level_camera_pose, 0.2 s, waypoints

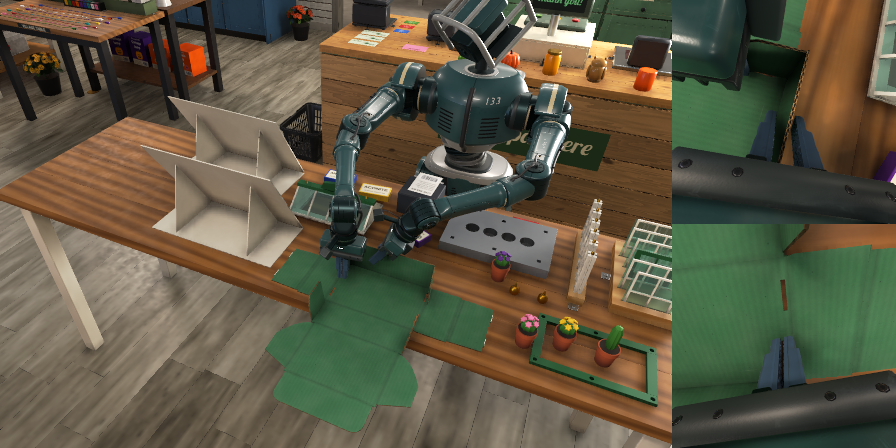R 15 933 980, -1 100 0, -95 -1 31, 3. L 105 909 1017, -51 83 20, 35 0 94, 20. Base. Camera 960, 0 62 79, 100 0 0
R504733495499600500405499531003 L526727504449583520535500594020 B500500500

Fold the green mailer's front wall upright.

R504734495500600500405500531005 L526727504449583520535500594000
